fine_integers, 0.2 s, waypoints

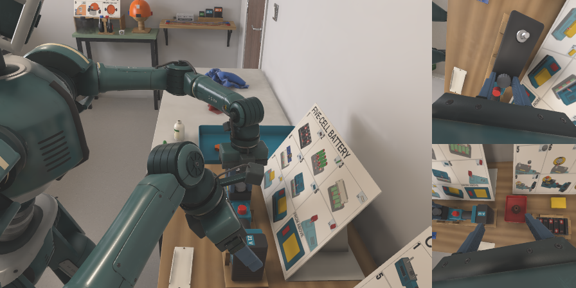R 472 -200 1076, 52 14 -84, 26 -97 0, 88. L 506 72 982, 0 0 -100, 99 13 0, 35. Base. Camera 390 -604 1511, 6 86 -51, 100 -5 4
47233,-20009,107637,-29273,-3842,-8499,8765,50605,7184,98228,20647,23609,-4,3501,0,0,0

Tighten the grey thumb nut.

47268,-20011,107738,-29273,-3841,-8511,8765,50574,7139,98314,19353,24792,3,87,1,-3,-1
